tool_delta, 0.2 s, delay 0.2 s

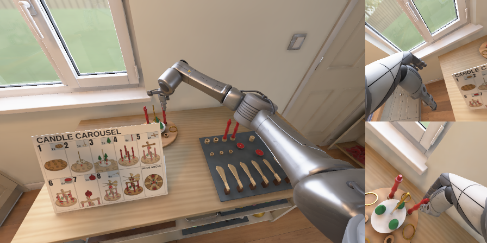R -105 450 639, -1 100 4, -33 -4 94, 6, tips 16 35 134, 17 64 136, 7 48 68, -11 47 60. L -538 161 233, 1 100 0, 41 0 -91, 104, tips 9 10 133, 25 -112 135, 6 -113 135, -11 -113 131. Base. Camera 1388, 0 66 75, 100 0 0

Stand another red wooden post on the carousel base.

R500500500500500500502t500499500i500502500m500500500r500499500 L500500500 B500500500
